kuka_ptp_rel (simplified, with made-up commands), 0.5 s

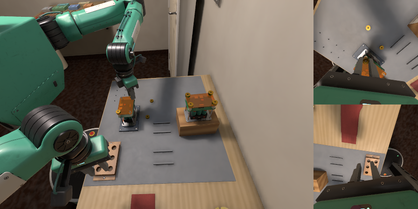R joints 105 49 -100 120 -81 86 126, 489 -199 173, 1 1 -100, -83 -55 -1, 28. L joints 97 42 -99 126 91 -84 129, 449 143 118, 0 1 -100, 72 -69 0, 19. Torso joints 577. Base. Camera 707 -286 592, -21 63 -75, 97 24 -7

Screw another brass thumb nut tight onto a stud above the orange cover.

R: PTP_REL {A1 0.27, A2 0.01, A3 0.18, A4 -0.06, A5 0.34, A6 0.25, A7 -0.07}
L: PTP_REL {A1 0.77, A2 -0.21, A3 -0.35, A4 -0.04, A5 0.57, A6 -0.08, A7 -59.75}
L: GRIP(0.0)
SET_torso({t1 -3.1})
